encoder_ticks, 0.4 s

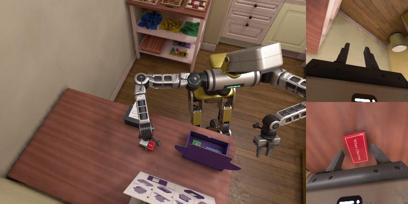R joints 72 100 -77 103 -88 85 -58, 306 -524 892, -1 0 -100, 88 -48 0, 74. L joints 113 31 -107 114 -105 74 -95, 475 83 974, 50 -1 -87, 2 100 0, 40. Torso joints 357. Base. Camera 722 -508 2059, -51 4 -86, 12 99 -3
2872,3187,1172,3220,1044,3020,1384,74,3330,2402,836,3348,858,2885,968,40,357,0,0,2048

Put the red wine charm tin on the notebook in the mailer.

2852,3183,1150,3218,1037,2979,1388,69,3330,2403,836,3348,858,2885,968,40,357,0,0,2048
